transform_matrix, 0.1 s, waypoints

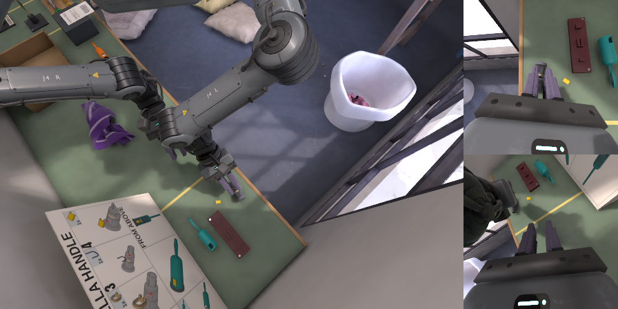R 402 -5 108, 67 28 -69, 21 -96 -18, 21. L 516 141 55, 54 39 -75, 38 -90 -19, 15. Base. Camera 680 122 779, -35 4 -94, 14 99 -1
right matrix: 0.714 0.215 0.666 0.402 0.029 -0.960 0.279 -0.005 0.699 -0.180 -0.692 0.108; gripper: 0.021
left matrix: 0.750 0.382 0.540 0.516 0.180 -0.903 0.389 0.141 0.637 -0.195 -0.746 0.055; gripper: 0.015
base: 0.000 0.000 0.000

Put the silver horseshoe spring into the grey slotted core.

right matrix: 0.715 0.222 0.663 0.403 0.036 -0.959 0.283 -0.005 0.698 -0.178 -0.693 0.108
left matrix: 0.755 0.372 0.540 0.516 0.163 -0.904 0.395 0.141 0.635 -0.210 -0.743 0.057; gripper: 0.012
